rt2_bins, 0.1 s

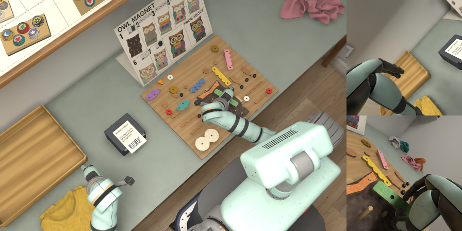R 387 -276 41, 8 -32 -94, 12 -94 33, 8, tips 14 23 91, 15 52 92, 6 37 57. L 400 335 290, 0 0 -100, -100 0 0, 81, tips 13 10 103, 18 -89 104, 3 -90 105. Base. Camera 76 344 1431, 27 -27 -93, -67 -74 2

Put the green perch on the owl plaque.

0 128 128 132 128 128 130 240 128 128 128 128 128 128 128 128 128 128 128 128 128 128 128 0 128 128 128 128 128 128 128 128 128 128 128 128
